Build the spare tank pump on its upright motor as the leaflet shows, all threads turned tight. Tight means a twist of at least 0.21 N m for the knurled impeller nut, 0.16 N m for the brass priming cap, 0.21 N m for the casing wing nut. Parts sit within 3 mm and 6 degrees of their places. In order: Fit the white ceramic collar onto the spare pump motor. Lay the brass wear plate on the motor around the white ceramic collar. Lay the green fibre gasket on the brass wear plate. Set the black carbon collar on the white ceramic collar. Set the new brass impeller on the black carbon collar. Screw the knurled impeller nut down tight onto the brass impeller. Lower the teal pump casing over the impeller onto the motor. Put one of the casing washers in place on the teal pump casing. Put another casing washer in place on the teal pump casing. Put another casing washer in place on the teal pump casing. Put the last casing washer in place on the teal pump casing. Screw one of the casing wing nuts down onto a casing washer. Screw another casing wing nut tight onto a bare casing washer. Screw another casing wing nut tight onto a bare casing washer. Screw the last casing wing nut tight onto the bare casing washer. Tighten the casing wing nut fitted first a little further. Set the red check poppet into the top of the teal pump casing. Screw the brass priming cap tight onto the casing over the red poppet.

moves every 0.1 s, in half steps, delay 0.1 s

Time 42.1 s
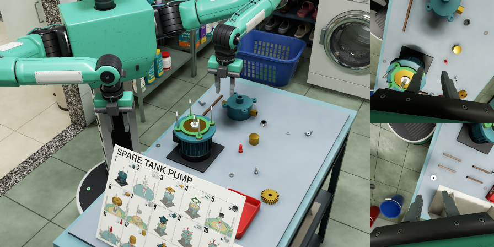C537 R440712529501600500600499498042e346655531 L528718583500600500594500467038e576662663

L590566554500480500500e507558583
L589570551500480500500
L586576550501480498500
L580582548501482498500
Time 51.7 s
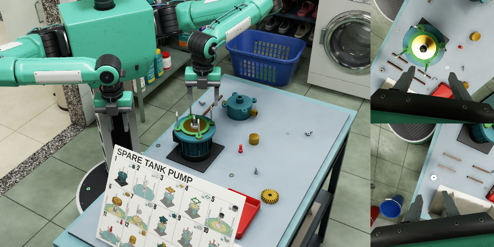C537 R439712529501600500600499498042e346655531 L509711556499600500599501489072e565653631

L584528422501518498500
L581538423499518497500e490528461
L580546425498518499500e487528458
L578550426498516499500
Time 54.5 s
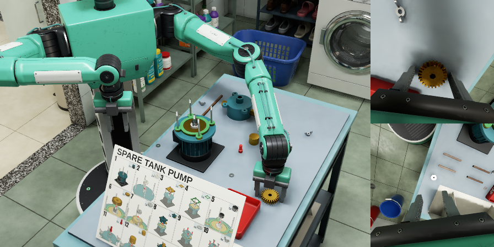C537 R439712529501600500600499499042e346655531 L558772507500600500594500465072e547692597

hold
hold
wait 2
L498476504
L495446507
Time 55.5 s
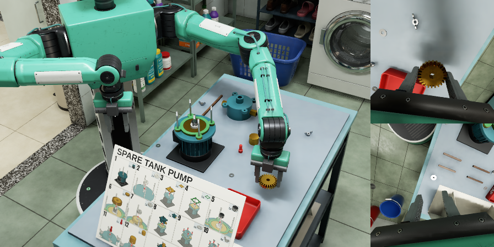C537 R440712529501600500600499498042e346655531 L555754510500600500594500465057e552683602

L443402555e528444544
L438410561502502501500e525450545
L432418565e521456543
L429422568500502500500e518454542
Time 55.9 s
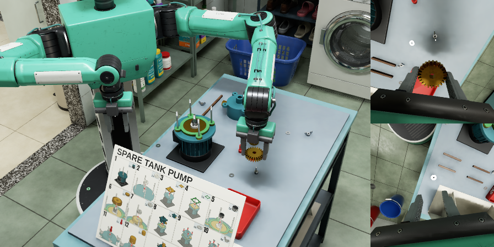C537 R440712529501600500600499498042e346655531 L545737520501600500593500464057e559670612

L425428573
L423434577
L421442578501502503500
L418450579e507470531
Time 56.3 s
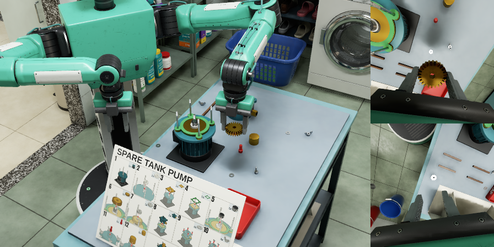C537 R440712529501600500600499498042e346655531 L528721537501600500593499463057e563662622

L415458582502502501500
L412466583
L412484585502502501500
L418502581e501488509
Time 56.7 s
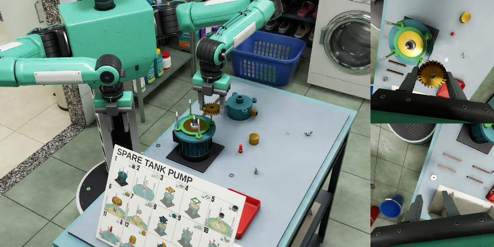C537 R440712529501600500600499498042e346655531 L511713554501600500593499462057e565656629

L435528564502502501500e498496499
L454544544
L473548524
L490536509
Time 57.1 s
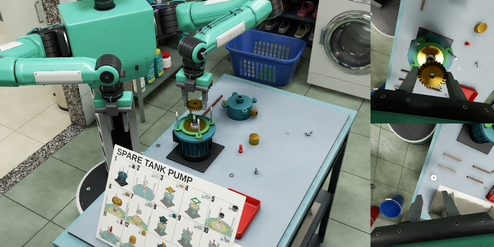C537 R439712529501600500600499498042e346655531 L499720565500600501592500461057e565655630

L497518503
L498504504
hold
hold
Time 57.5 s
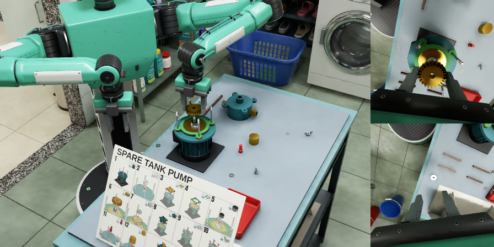C537 R440712529501600500600499499042e346655531 L498724566500600501592500461057e565658629

L499504502
L500510500498502499500
L499514502
L499516502
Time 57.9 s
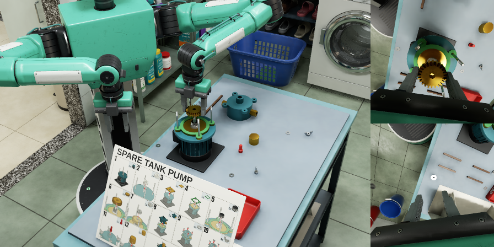C537 R440712529501600500600499498042e346655531 L499726566500600500592500460057e566658629

L499518502
L497520501
L497522503
L497522503
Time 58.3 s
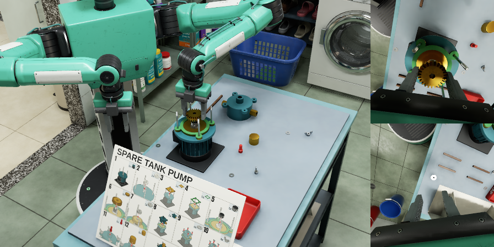C537 R440712529501600500600499498042e346655531 L499730566500600500592500460057e566660628

L499518502e497506492
L499516502e500504496
L499510502e500504496
Le498504495
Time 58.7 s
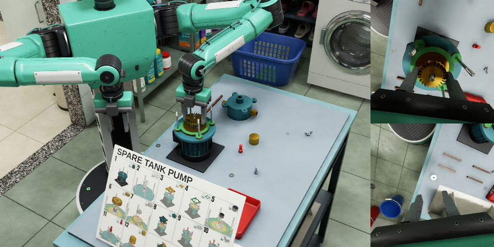C537 R440712529501600500600499498042e346655531 L499735566500600500592500460057e566662628

hold
hold
L497498501500500500511
hold
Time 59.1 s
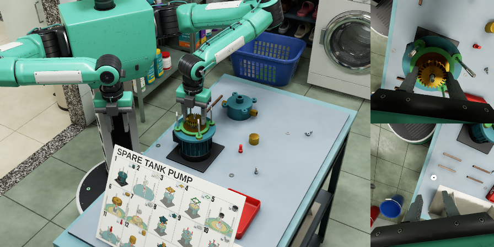C537 R440712529501600500600499498042e346655531 L499735566500600500592500460057e566662627

hold
hold
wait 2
L499474502
L499446502
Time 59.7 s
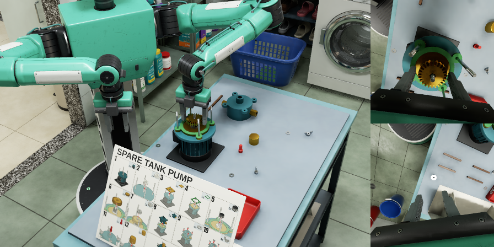C537 R440712529501600500600499498042e346655531 L498734566500600501592500460068e566662627

L501422503
L507412505e498464521
L533420509e507472537
L560436516e521490556
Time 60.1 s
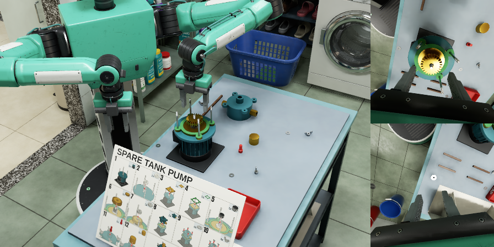C537 R439712529501600500600499499042e346655531 L500718566500600500592500460068e566657631

L591458522e529510568
L607478524e532522576
L615494525e530532575
L614500527e526532573
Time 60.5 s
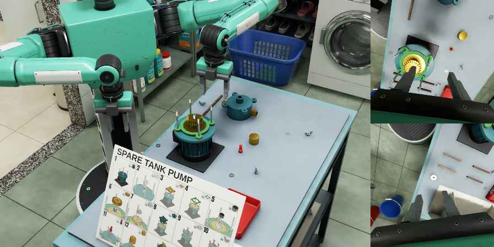C537 R440712529501600500600499499042e346655531 L519711570500600500592500460068e571657645

L614504527e522532569
L612506526e516530562
L612508526e512528557
L609506525
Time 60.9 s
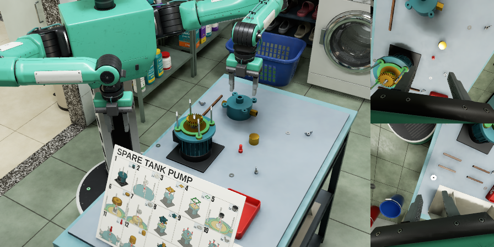C537 R440712529501600500600499498042e346655531 L544712575500600500592500460068e576664661

L597500522
L581498518
L558494513
L537494509
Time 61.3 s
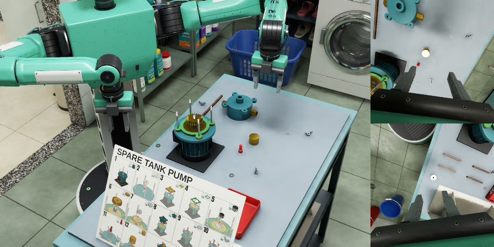C537 R440712529500600500600500498042e346655531 L564713579500600500592500460068e577669670

L516496504
L503498503
hold
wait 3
L496496500
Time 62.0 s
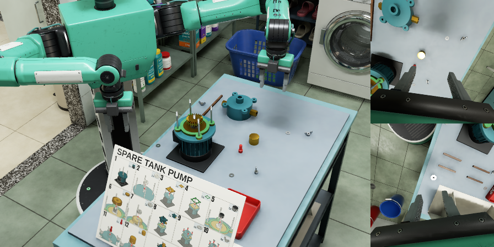C537 R440712529500600500600500498042e346655531 L567713580500600500592500460068e578670672

L494496500
hold
hold
hold
B499502505
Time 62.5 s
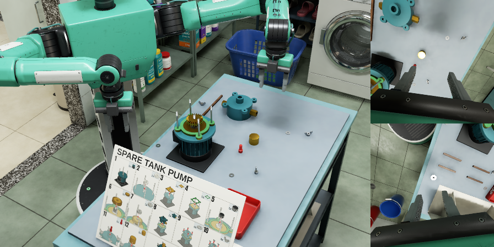C537 R440712529500600500600500498042e346655531 L567713580500600500592500460068e578670672

B497507519
B495513537
L504500506499500502500 B492518551
L506500507 B491520557
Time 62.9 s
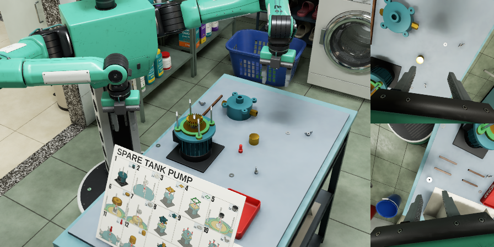C537 R448712532501600500600499504042e355655530 L572712589501600501594499465068e579670682

B491519554
B493515543
B496509524
hold
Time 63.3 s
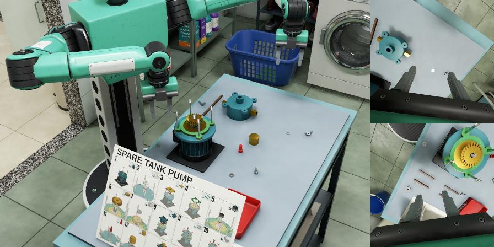C537 R475711546500600500598500519042e382655529 L589713622499600500598500480068e580670713

hold
L497498498
hold
hold
